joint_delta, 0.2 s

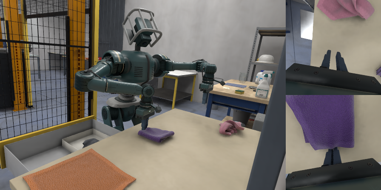R joints 72 55 -86 117 -104 84 -132, 393 -215 172, 2 1 -100, 25 -97 -1, 3. L joints 97 48 -94 101 -85 91 -115, 468 219 289, 0 1 -100, 21 -98 -1, 18. Torso joints 377. Base. Camera 1024 -820 568, -72 65 -24, 66 75 8

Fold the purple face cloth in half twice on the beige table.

R514501509509519521502497 L500500500501500500500500 B500500500
